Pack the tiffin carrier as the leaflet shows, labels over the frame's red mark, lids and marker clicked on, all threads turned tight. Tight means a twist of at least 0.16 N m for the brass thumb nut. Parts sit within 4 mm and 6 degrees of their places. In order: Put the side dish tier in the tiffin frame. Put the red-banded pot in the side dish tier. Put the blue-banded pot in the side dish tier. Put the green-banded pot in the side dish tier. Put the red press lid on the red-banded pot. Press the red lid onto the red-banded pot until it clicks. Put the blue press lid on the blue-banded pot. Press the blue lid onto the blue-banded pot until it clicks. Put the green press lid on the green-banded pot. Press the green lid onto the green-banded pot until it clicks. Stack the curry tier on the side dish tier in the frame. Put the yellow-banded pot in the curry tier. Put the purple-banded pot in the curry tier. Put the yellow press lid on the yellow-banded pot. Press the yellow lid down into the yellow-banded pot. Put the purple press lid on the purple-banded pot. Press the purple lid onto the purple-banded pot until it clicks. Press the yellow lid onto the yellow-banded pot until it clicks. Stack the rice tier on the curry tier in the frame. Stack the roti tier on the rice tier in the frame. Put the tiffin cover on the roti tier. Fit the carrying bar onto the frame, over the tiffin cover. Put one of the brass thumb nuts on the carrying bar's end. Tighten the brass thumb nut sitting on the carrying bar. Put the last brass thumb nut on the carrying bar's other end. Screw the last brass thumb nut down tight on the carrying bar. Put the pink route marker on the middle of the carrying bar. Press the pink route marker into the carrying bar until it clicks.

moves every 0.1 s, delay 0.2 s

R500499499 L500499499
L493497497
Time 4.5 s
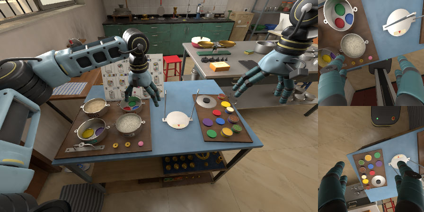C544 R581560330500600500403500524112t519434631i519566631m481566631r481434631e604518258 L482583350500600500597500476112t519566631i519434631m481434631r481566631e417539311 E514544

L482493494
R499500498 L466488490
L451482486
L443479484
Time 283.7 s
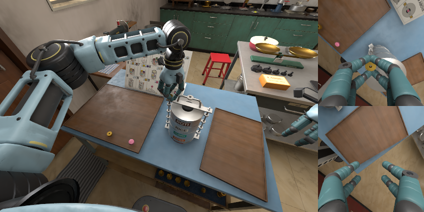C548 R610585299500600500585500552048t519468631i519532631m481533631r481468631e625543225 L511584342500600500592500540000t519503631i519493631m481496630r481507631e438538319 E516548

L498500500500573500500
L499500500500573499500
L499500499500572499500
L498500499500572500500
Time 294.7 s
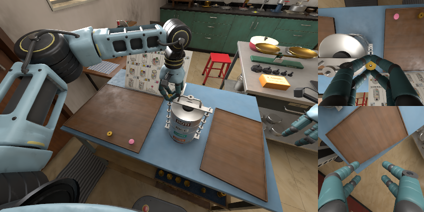C548 R610585299500600500585500552048t519468631i519532631m481533631r481468631e625543225 L511584342500600500404500529000t519506631i519494631m481494632r481506631e439532318 E516548

L499501500500546499500
L498500499500564500500t499489494i500517491m500518490r500483491
L498500499500571500500i500516491e500504501
L498500499500572500500t499490495i500518490m500518490r500483491
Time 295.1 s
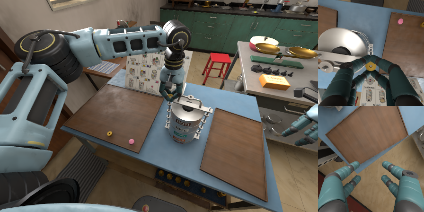C548 R610585299500600500585500552048t519468631i519532631m481533631r481468631e625543225 L511584342500600500405500532000t519502630i519495631m481497631r481503630e438533318 E516548

L499500499500572500500i500519489m500519489r500481489
L498500499501572500500
L498500499500573500500t500490495m500518490r500482490
L498500499500573500500i500519490
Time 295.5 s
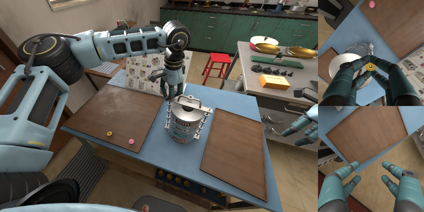C548 R610585299500600500585500552048t519468631i519532631m481533631r481468631e625543225 L511584342500600500463500593000t519502630i519494631m481497631r481504631e438534318 E516548

L498500499500573500500
L498500499500572500500i500518491m500516491r500483491
L498500499500572500500t500492496i500517491r500483491
L498500500500572500500i500517491m500515492r500483491
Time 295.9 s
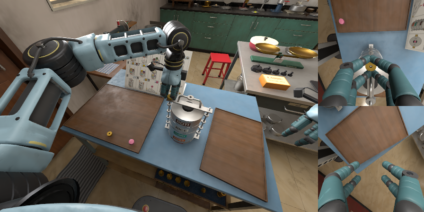C548 R610585299500600500585500552048t519468631i519532631m481533631r481468631e625543225 L511585342500600500538500592000t519502630i519494631m481497631r481505631e438537319 E516548

L498500500500572500500r500483491e502503501
L498500500500572499500m500516491r500482490
L498500499500573499500
L498500499500573500500
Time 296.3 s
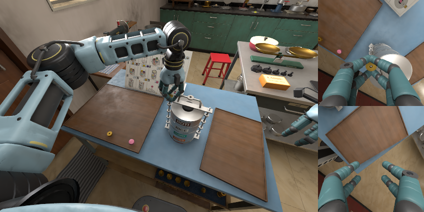C548 R610585300500600500585500552048t519468631i519532631m481533631r481468631e625543225 L511585342499600500598501519000t519502630i519494631m481496631r481506632e439539319 E516548

L499500500500573500500
L499500499500572500500i500518490r500481490
L499500499500572500500t499490495i500520489m500519489r500479488
L499500499500572500500
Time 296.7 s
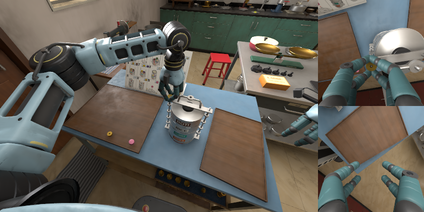C548 R610586299500600500585500552048t519468631i519532631m481533631r481468631e625543225 L511585342499600500577500436000t519502630i519494631m481496631r481507632e439540319 E516548

L498500499500573500500t499491496i500518490m500517491r500481490
L498500499500573500500t500492496i500517491m500516491r500482491e500501500
L498500499500572500500t500490495i500520489m500519489r500479489
L498500499499572500500t500493497i500516492m500515492r500483492
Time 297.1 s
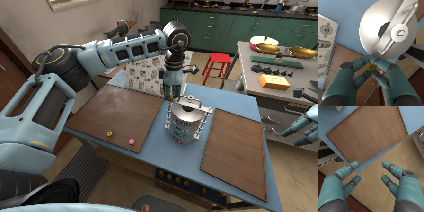C548 R610586299500600500585500552048t519468631i519532631m481533631r481468631e625543225 L511585342499600500511500401000t519501630i519494632m481496631r481507632e439542319 E516548

L498500499499568500500
L498500500500548500500t499490495i500521488m500519489r500479488
L499500499500525500500
hold
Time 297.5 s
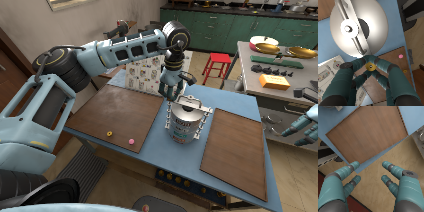C548 R610585299500600500585500552048t519468631i519532631m481533631r481468631e625543225 L511585342500600500424500435000t519502630i519493632m481496631r481507632e439542320 E516548

Lt500492496i500520490m500517491r500481491
Lt500493497i500517492m500514493r500484493
Lt500494497
L498499499t499498498i500512494m500508495r500490494
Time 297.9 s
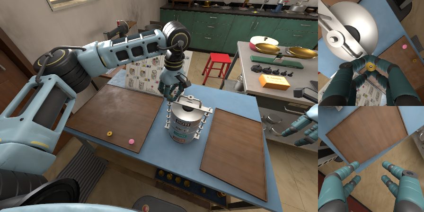C548 R610585299500600500585500552048t519468631i519532631m481533631r481468631e625543225 L511585342500600500411500454000t519502630i519492633m481496631r481507632e439542320 E516548

L498498499500496500500t499506500i500502497m500498498r500500497
L498496499500476500500t499512501i500495499m500491500r500507499
L499493500500452500500i500494499m500491500r500508500
L499492500500436500500t500508501i500494500m500492501
L499494499501430500500t500503500m500496500
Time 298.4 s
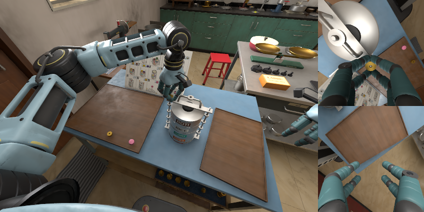C548 R610585299500600500585500552048t519468631i519532631m481533631r481468631e625543225 L511585342500600500413500451000t519505630i519492632m481494631r481508631e439542319 E516548

L499497499501428500500r500501500e500494499
L498499499501427499500
L498499499500427499500
L498499499500428499500
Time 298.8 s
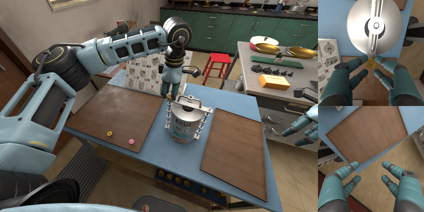C548 R610585299500600500585500552048t519468631i519532631m481533631r481468631e625543225 L511582342499600500481500402013t518515631i519486631m481486631r481515631e439540319 E516548

L499499499500428500500
L499500499500428500500
L499500499500428500500e501494499
L499500499500428500500
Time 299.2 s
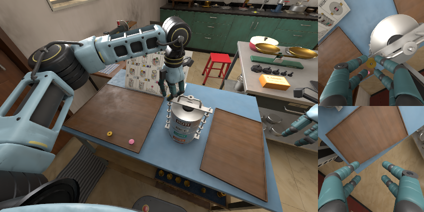C548 R610585299500600500585500552048t519468631i519532631m481533631r481468631e625543225 L511582342500600500564500423014t518515631i519485631m481485631r481515631e439539319 E516548

L499499499501428500500
L498499499500428500500
L498499499500428500500
L499499500500427500500
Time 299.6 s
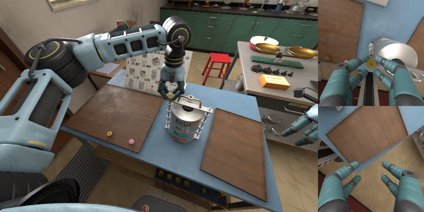C548 R610585299500600500585500552048t519468631i519532631m481533631r481468631e625543225 L511582342500600500600500500014t518515631i519485631m481485631r481515631e439537319 E516548

L499500499500427500500
L499500499500428500500
L499500499500428500500e500492498
L498499499500428500500t500496500i500505500m500504500r500495500
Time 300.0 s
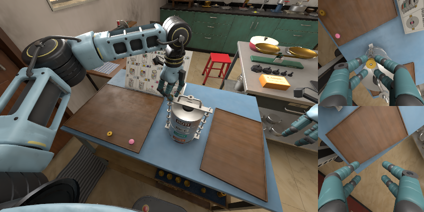C548 R610585299500600500585500552048t519468631i519532631m481533631r481468631e625543225 L511582342500600500564500577014t518515631i519485631m481485631r481515631e439536318 E516548

L499499499500428500500
L499500499500428500500t500496500i500505500m500504500r500495500
L499502500500428500500t500496500i500505500m500505500r500495500
L499504499500427500500t500496500i500505500r500495500
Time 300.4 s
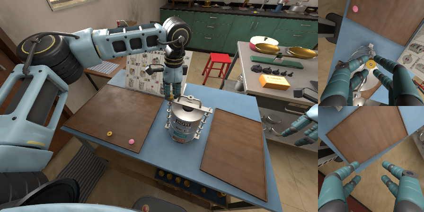C548 R610586299500600500585500552048t519468631i519532631m481533631r481468631e625543225 L511582342500600500481500598008t518512631i519488631m481488631r481512631e438533318 E516548

L498506499500427500500t500496500i500505500m500505500r500495500
L498505499500432500500t500496500m500505500
L498504500500452500500t500497499i500506498m500505498r500495498
L499502499500480499500t500492496i500514493m500513494r500487493
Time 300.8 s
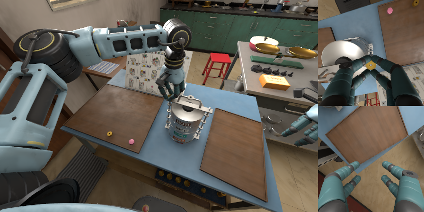C548 R610586299500600500585500552048t519468631i519532631m481533631r481468631e625543225 L511584342500600500412500548000t518508631i519493631m481492631r481506631e439532317 E516548

L499501499500516499500t500487493i500520489m500520489r500480489
L499500500500546500500t500490496i500515493m500514493r500485493
L499500500500564500500i500515493m500515493r500485493
L499499499500571500500t500491496i500515492m500516492r500483491
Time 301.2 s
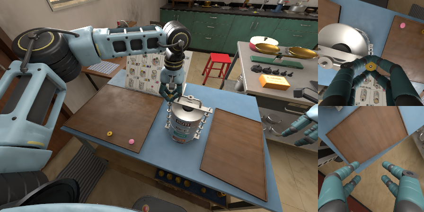C548 R610586300500600500585500552048t519468631i519532631m481533631r481468631e625543225 L511585342500600500401500516000t518506630i519495631m481494631r481505631e438532317 E516548

L499500499500572500500t500490495i500518490m500518491r500481490e500504501
L498500499500573500500i500519489m500517491r500482490
L498500499500573500500m500517490
L498500499500573500500t500489495
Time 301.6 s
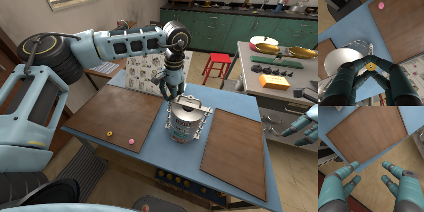C548 R610586300500600500585500552048t519468631i519532631m481533631r481468631e625543225 L511585342500600500443500582000t519504630i519496631m481496630r481504631e438534318 E516548

L498500499500572500500
L498500499500572500500
L498500499500572500500
L498500499500572500500t500489494
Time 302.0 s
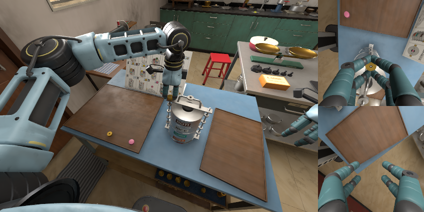C548 R610586299500600500585500552048t519468631i519532631m481533631r481468631e625543225 L511585342500600500528500596000t519504630i519496631m481496630r481504631e438536318 E516548

L498500500500572499500
L498500500500573499500m500518490
L498500500500573500500
L498500499500573500500e500502500
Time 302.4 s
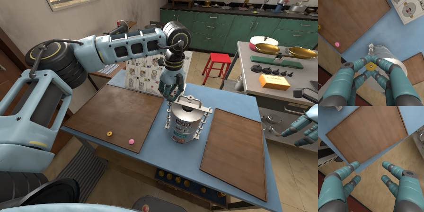C548 R610586299500600500585500552048t519468631i519532631m481533631r481468631e625543225 L511585342500600500592501540000t519505630i519495632m481495630r481505632e438538319 E516548

L499501499500572500500r500479488
L499500499500572499500
L499500499500572499500
L498500500500572500500
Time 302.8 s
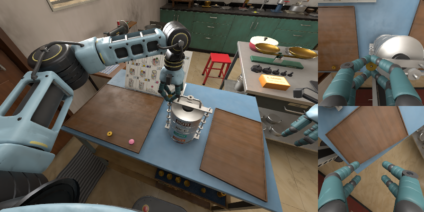C548 R610586300500600500585500552048t519468631i519532631m481533631r481468631e625543225 L511585342499600500589500454000t519505630i519495632m481495630r481505632e439539319 E516548

L498500499500573500500
L498500499500573500500
L498500499500573500500
L498500499500572500500
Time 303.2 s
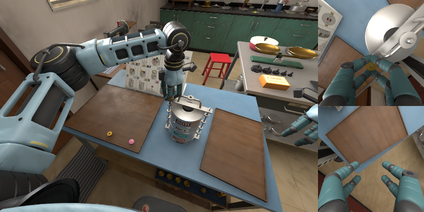C548 R610586299500600500585500552048t519468631i519532631m481533631r481468631e625543225 L511585342500600500522500402000t519505630i519495632m481495630r481505632e439541319 E516548

L498500499500572500500
L498500499500568500500e501499500
L498500500500548500500
L498500500500525500500
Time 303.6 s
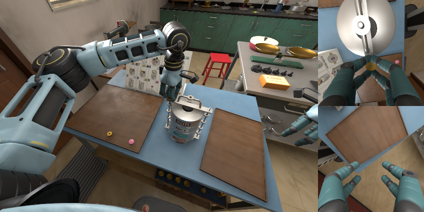C548 R610586299500600500585500552048t519468631i519532631m481533631r481468631e625543225 L511585342500600500438500421000t519505630i519495632m481495631r481505632e438542320 E516548

hold
hold
hold
Lm500518490r500480488
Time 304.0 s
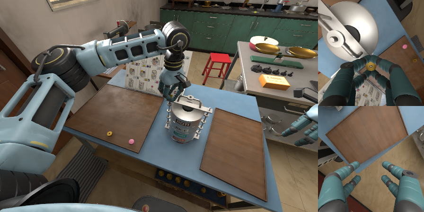C548 R610585299500600500585500552048t519468631i519532631m481533631r481468631e625543225 L511585342500600500411500454000t519505630i519495632m481495631r481505632e438541320 E516548

L498499499500495500500t500494497i500514492m500512494r500486492
L499496499500475500500t500503499i500501497m500500498r500499497
L499494499500452500500t500509501i500492499m500492500r500508499
L499493499500436500500t500509501i500491500m500491501r500509500
L499494499500429500500i500491501m500493501
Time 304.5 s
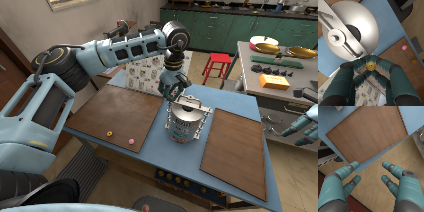C548 R610585300500600500585500552048t519468631i519532631m481533631r481468631e625543225 L511585342500600500416500446000t519506630i519494631m481494631r481506631e438541319 E516548

L499496499500428500500i500496500
L499498499500428500500
L499499499501428500500
L498500499501427500500
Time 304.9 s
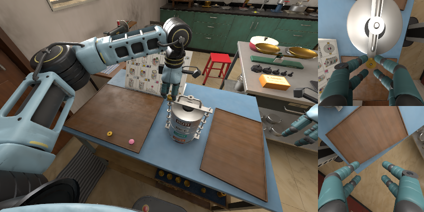C548 R610585299500600500585500552048t519468631i519532631m481533631r481468631e625543225 L511583342500600500470500405013t519515631i519486631m481486631r481514631e439540319 E516548

L498500499501427499500
L498500499501427499500e499494499
L499499499500428500500
L499499499500428500500
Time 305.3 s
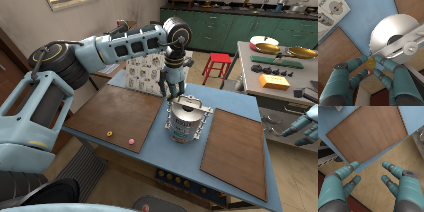C548 R610585299500600500585500552048t519468631i519532631m481533631r481468631e625543225 L511583342500600500564500423013t519515631i519485631m481486631r481515631e439539319 E516548

L499499499500428500500
L499499500500428500500
L499499500500428500500
L499500499500427500500
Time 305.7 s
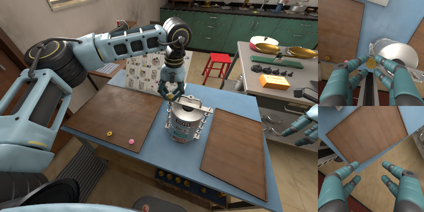C548 R610585299500600500585500552048t519468631i519532631m481533631r481468631e625543225 L511583342500600500599500489013t519515631i519485631m481486631r481515631e439537319 E516548

L499500499501427500500
L499500499501427500500e500492498
L498499499500428500500
L498499499500428500500t500495500i500504500m500505500r500495500
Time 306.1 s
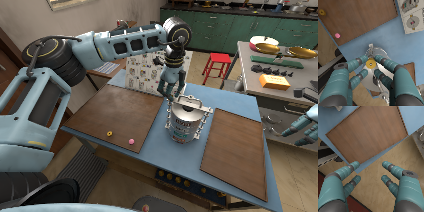C548 R610585299500600500585500552048t519468631i519532631m481533631r481468631e625543225 L511583342500600500563500577013t519515631i519485631m481486631r481515631e439535318 E516548

L498499499500428500500
L499500499500428500500t500495500m500505500r500495500
L499502499500428499500t500495500i500504501m500505500r500494500
L499505499500427499500t500495500i500504501m500505500r500495500
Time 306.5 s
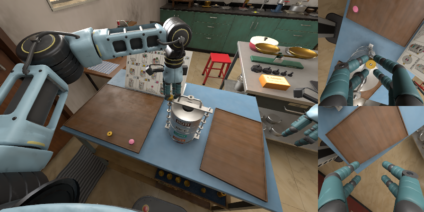C548 R610585299500600500585500552048t519468631i519532631m481533631r481468631e625543225 L511583342500600500481500598008t519512631i519488631m481489631r481512631e439533318 E516548

L499506499500427500500t500495500i500505500m500505500r500495500
L498505499500432500500t500499499i500502499m500501499r500498499e502493498
L499503499500452500500t499495498i500508497m500508497r500491497
L498501499500479500500t499490495i500515493m500516492r500484492
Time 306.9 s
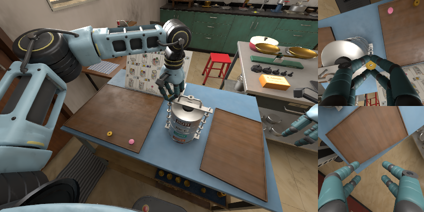C548 R610585299500600500585500552048t519468631i519532631m481533631r481468631e625543225 L511584342500600500412500547000t519506631i519492632m481493632r481507632e439531317 E516548

L499500500500515500500t500486494i500520490m500521489r500479489
L498500500500544500500t500489495i500516492m500518491r500483491
L499500499500562500500t500491496i500514493m500516492r500485492
L499500499500568500500t500490495i500516491m500517491r500483491
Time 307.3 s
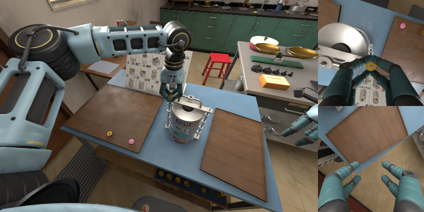C548 R610585299500600500585500552048t519468631i519532631m481533631r481468631e625543225 L511585342499600500401499515000t519505631i519494631m481494631r481505631e439530317 E516548

L499500499500569500500t500491495i500516491m500519490r500481490
L499500499500569500500t500490494i500518490m500520489r500480489
L499500499500569500500
L498500499500569500500t499490495
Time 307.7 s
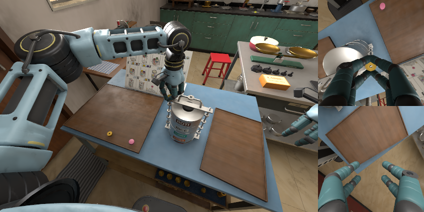C548 R610585299500600500585500552048t519468631i519532631m481533631r481468631e625543225 L511585342500600500440500580000t519503630i519494630m481494631r481505631e439533318 E516548

L498500499500569500500
L498500499500569500500
L498500499500569500500e501503501
L499500499500569500500t500490495
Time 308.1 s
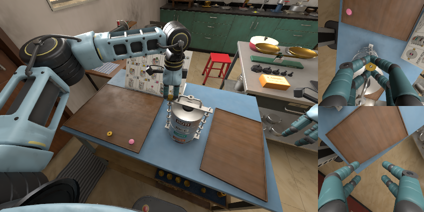C548 R610585299500600500585500552048t519468631i519532631m481533631r481468631e625543225 L511585342500600500519500598000t519502629i519495630m481495631r481505631e438535318 E516548

L499500499500569500500
L498500499500569500500
L498500499500569500500
L498499499500569500500
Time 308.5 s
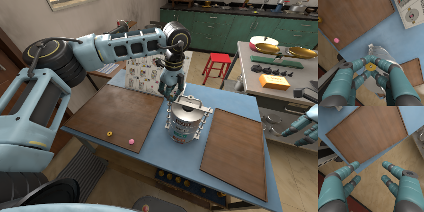C548 R610586299500600500585500552048t519468631i519532631m481533631r481468631e625543225 L511585342500600500586500551000t519503630i519495631m481495631r481505631e438537319 E516548

L498500499500569500500
L498500499500569500500
L498500500500569499500
L498500500500569500500
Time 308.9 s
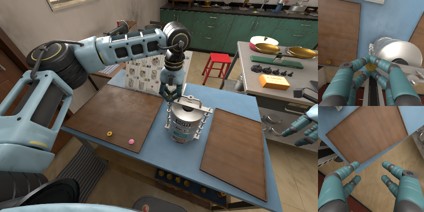C548 R610586299500600500585500552048t519468631i519532631m481533631r481468631e625543225 L511585342499600500595501470000t519502630i519495631m481495631r481505631e438539319 E516548

L498500500500569500500e501501500
L499499499500569500500
L499499499500569500500
L499500499499569500500
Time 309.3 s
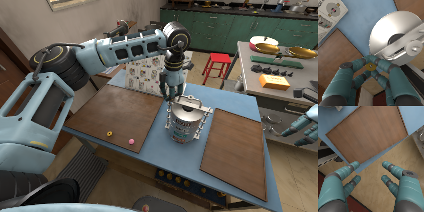C548 R610586299500600500585500552048t519468631i519532631m481533631r481468631e625543225 L511585342500600500542500409000t519502630i519495631m481495631r481505631e439540319 E516548

L499500499500569500500
L499500499500565500500
L498500499500546500500
L498499499500524500500
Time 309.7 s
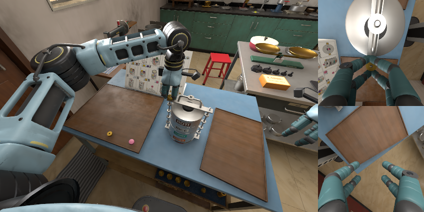C548 R610585299500600500585500552048t519468631i519532631m481533631r481468631e625543225 L511585342500600500460500408000t519501629i519494631m481497630r481504631e439541319 E516548

Lt499493496i500516491m500514492r500483490
Lt499494497i500515492m500512493r500484491
Lt499493496i500518491m500514492r500482490
Lm500515492r500481490
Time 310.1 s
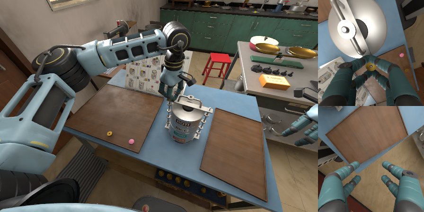C548 R610585299500600500585500552048t519468631i519532631m481533631r481468631e625543225 L511585342500600500427500432000t519501629i519493631m481497630r481506632e439541319 E516548

Lt500497498i500513493m500510495r500487493
L498498499t500506501i500503497m500498499r500499497
L498494499t500512502i500495499m500490501r500507499
L499491499500496500500t499509502i500496500m500492501r500505500
L499492499500479500500t499517501i500483501m500483501r500516501
L499495499500459500500t500514500m500485500r500514500
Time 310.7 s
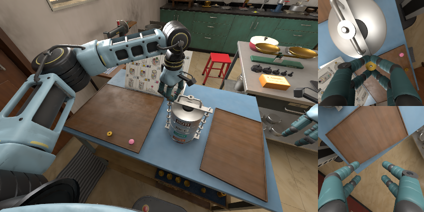C548 R610585299500600500585500552048t519468631i519532631m481533631r481468631e625543225 L511584342500600500427500432000t519508630i519491631m481493630r481508631e439541319 E516548

L499498499500445500500t500510500i500489500m500489500
L498499500500443499500e498495499
L494499500500459499500
L489498500
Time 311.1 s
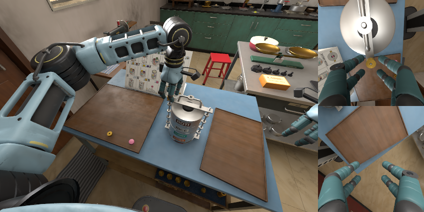C548 R610585299500600500585500552048t519468631i519532631m481533631r481468631e625543225 L511582342499600500459500409031t519524631i519476632m481477631r481523631e439540319 E516548

L486499499500493500500
L486501500
L490505500
L494508500
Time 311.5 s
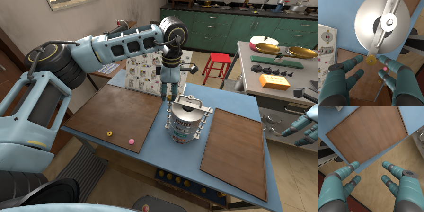C548 R610585299500600500585500552048t519468631i519532631m481533631r481468631e625543225 L509582342500600500494500400033t519525631i519475631m481475631r481525631e436539319 E516548

L498508499
L499505499
L499502499
hold
